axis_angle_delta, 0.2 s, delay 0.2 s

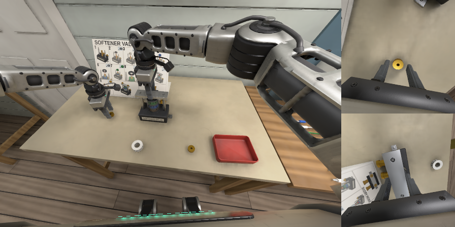R 504 62 155, 0 0 -100, -99 16 0, 39. L 512 292 30, 0 0 -100, -99 -12 0, 46. Base. Head -3 50. Camera 117 -3 475, 64 -3 -77, -5 -100 0

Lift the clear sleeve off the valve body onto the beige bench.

right position: -0.8 -4.6 4.9; gripper: 2.9
left position: 0.0 -1.5 8.1; rotation: 0.00 0.00 -1.00 42.9; gripper: 7.6
base: 0.0 0.0 0.0
